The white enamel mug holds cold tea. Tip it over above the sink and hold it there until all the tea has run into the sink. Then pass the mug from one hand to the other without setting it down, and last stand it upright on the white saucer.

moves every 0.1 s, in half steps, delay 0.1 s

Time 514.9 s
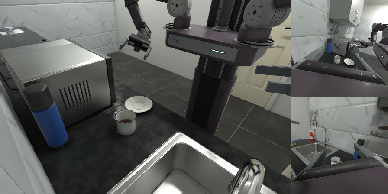C534 R484559426481507402407468516110e478495502 L572543336407507535535508593110e626484344

hold
L481506503504498502500
L453516503507494503500
L426528505511492505500
L409538508514490504500
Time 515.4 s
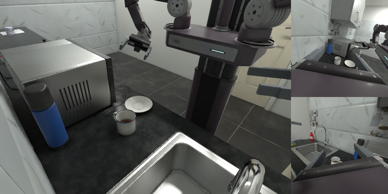C534 R484559426481507402407468516110e478495502 L566545337406504533533505594110e624486343

L403546512515488500500
L405552518515488496500
R501498503 L409558524515488491500
L414562528512490488500
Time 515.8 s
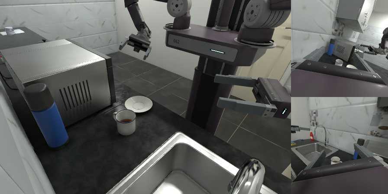C534 R484559426481507402407468516110e478495502 L546556339403501526526494596110e612493339

L417566531509490484500
L421570536509492480500
L426574540506494476500
L431578544502494475500
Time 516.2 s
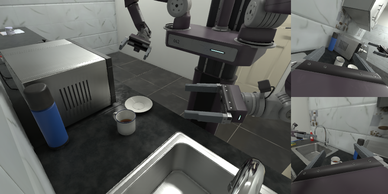C534 R484559426481507402407468516110e478495502 L528570346403511521519485597110e597499337

L435580548499496473500
L440582552496498470500
L444582554492500468500
L446582555486502468500
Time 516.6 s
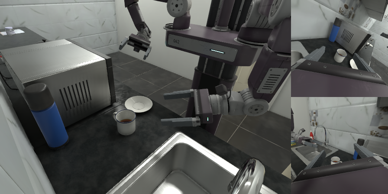C534 R484559426481507402407468516110e478495502 L514587356406530519514483597110e580503342

L444578554481502468500
L442570553478504471500
L444554548478504475500
L449534541479504482500
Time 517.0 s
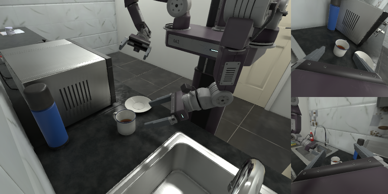C534 R484559426481507402407468516110e478495502 L501603368415551516514493599110e560505354

L466518527485502489500
L488506512
hold
L503498497500500500500
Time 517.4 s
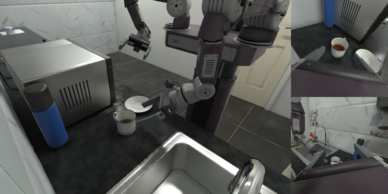C534 R484559426481507402407468516110e478495502 L495607372419558513515500599110e550504364

hold
hold
L491506500
L477520503
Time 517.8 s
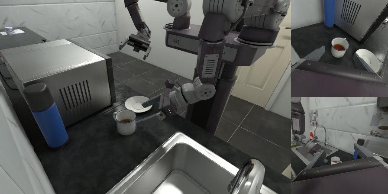C534 R484559426481507402407468516110e478495502 L494607372419558513515500599110e551504364

L461534505501500498500
L448544508499500497495
L444544508
L447540507500500500492
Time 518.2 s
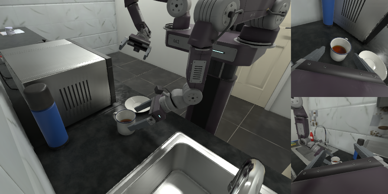C534 R484559426481507402407468516110e478495502 L485615373420559513516500599110e547511368

L456532507
L467524505
L481514503
L495506502
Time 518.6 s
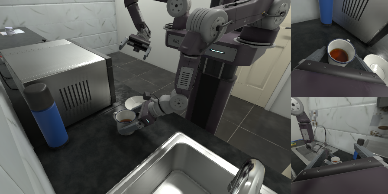C534 R484559426481507402407468516110e478495502 L475622375420559513516499599102e544520373

hold
L503498499498500499460
L503498499500500500460
L502498501499500502460
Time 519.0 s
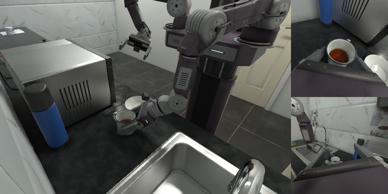C534 R484559426481507402407468516110e478495502 L475622375420559513516500599101e544521373

L502498501499500502460
L502498501500500500490
L502498501500500500490
L502498501500500500490
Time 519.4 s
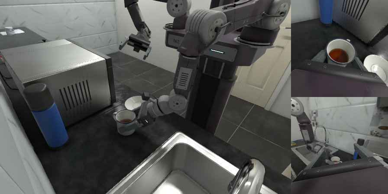C534 R484559426481507402407468516110e478495502 L475622375420559513516500599081e544521373

hold
L503498499
hold
hold
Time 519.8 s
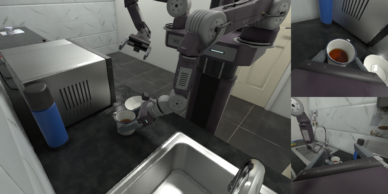C534 R484559426481507402407468516110e478495502 L475622375420559513516500599081e544521373

hold
hold
L504496500
hold
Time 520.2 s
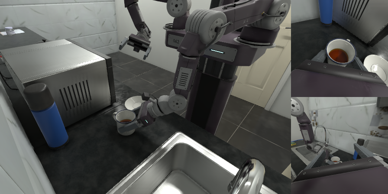C534 R484559426481507402407468516110e478495502 L475622375420559513516500599081e544521373

hold
L503494499
L503480499
L505462498499498502500
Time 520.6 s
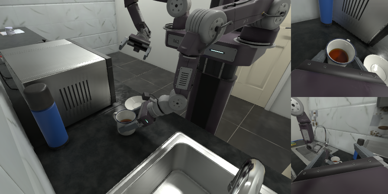C534 R484559426481507402407468516110e478495502 L475622375420559513516500599081e544520373

L509446493499494502500
L517436481500488500500
L535444461502480501500
L552462440501472503500
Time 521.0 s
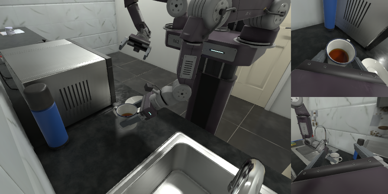C534 R484559426481507402407468516110e478495502 L478610372419559507509500600081e544510373

L568480425499470502500
L573490418500472500500
L575496417500476500500
L575500419500478500500
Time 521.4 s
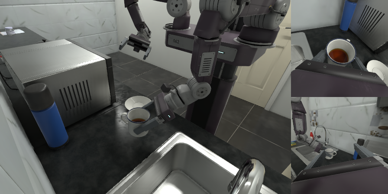C534 R484559426481507402407468516110e478495502 L492607356419558491489500599081e549504366

L576504420500480500500
L576504420499482502500
L576504420499482502500
L576504422500484500500
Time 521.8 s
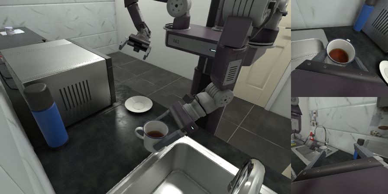C534 R484559426481507402407468516110e478495502 L507608339421558480475500597081e560504354

L574506425500484500500
L570506430500486500500
L559506440498488499500
L546504455498490499500
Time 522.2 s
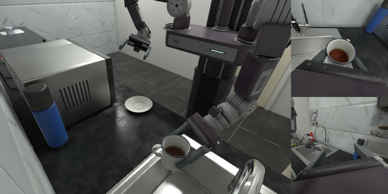C534 R484559426481507402407468516110e478495502 L522609323423558472465500594081e573506344

L526500474
L510498491500498500500
hold
hold
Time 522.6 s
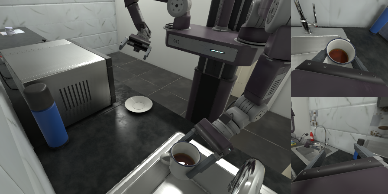C534 R484559426481507402407468516110e478495502 L527610318425558469462500593081e579507341

L501496503
L501496503502500501500
L500494504511496505500
L497494507521494507500
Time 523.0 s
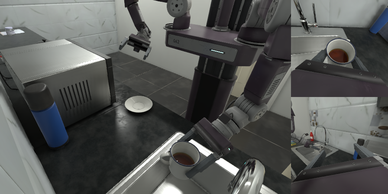C534 R484559426481507402407468516110e478495502 L526610319425558470462499592081e579507341

L494492508528492510500
L494490508531490514500
L494488508533488514500
L494488508533488514500
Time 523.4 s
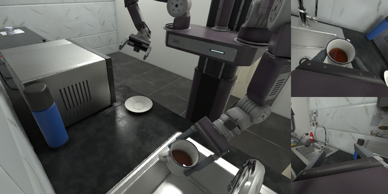C534 R484559426481507402407468516110e478495502 L525609320422558477457476587081e580506341

L495488507533490514500
L496488505532490516500
L495486502532490516500
L495486502531488518500
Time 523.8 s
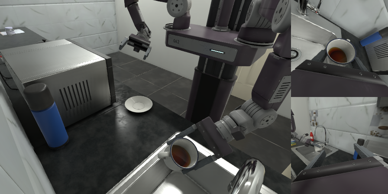C534 R484559426481507402407468516110e478495502 L523607321417554484454451574081e582507340

L496486500531488518500
L497486501531490518500
L496484498531490520500
L497484497531488520500
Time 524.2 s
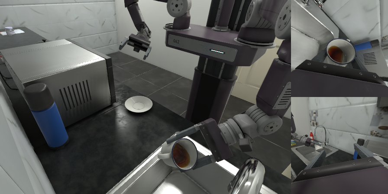C534 R484559426481507402407468516110e478495502 L522604321412545489457429556081e585510339

L500486496531488520500
L501486494530490522500
L501486494529490524500
L501486492529488524500
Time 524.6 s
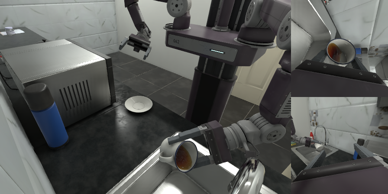C534 R484559426481507402407468516110e478495502 L521602320406534491466413535081e588515338

L504486491529488524500
L504486491527488523500
L504488491527490523500
L505490489526490525500
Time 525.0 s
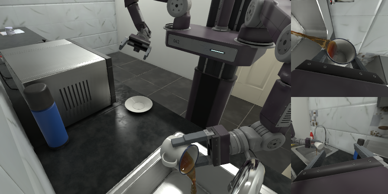C534 R484559426481507402407468516110e478495502 L521599318403520489479403512081e591523338

L507490488526488525500
L509490489526488525500
L510490487526488526500
L510492487525488528500
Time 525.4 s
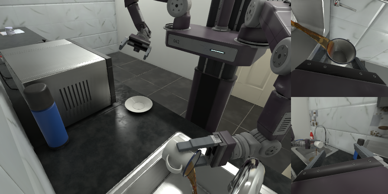C534 R484559426481507402407468516110e478495502 L523597315401504483497400491081e592531339

L510494487525488528500
L512496488523488527500
L514496489523488527500
L514496489521490527500
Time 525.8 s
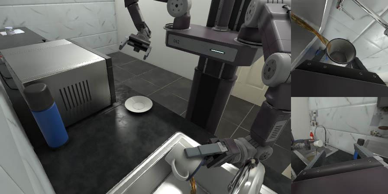C534 R484559426481507402407468516110e478495502 L525597312404488474519405474081e593542342

L513498490518492523500
L512500492514492519500
L508498497509494510500
L503498499503498503500
